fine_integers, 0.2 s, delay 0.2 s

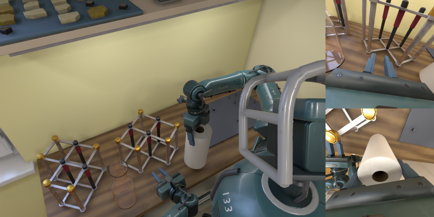R 313 -268 202, -20 2 -98, -11 -99 1, 93. L 411 -108 60, 87 -38 -31, -40 -92 0, 24. Base. Camera 123 308 906, 38 -62 -69, -85 -52 -1
31343,-26789,20239,-31151,1775,3142,9251,41133,-10756,5965,23176,-4901,16766,2400,0,0,0

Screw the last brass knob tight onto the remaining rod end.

31042,-24280,18191,-31049,1762,3111,9172,41108,-10754,5914,23172,-4909,16767,2400,-1,1,0
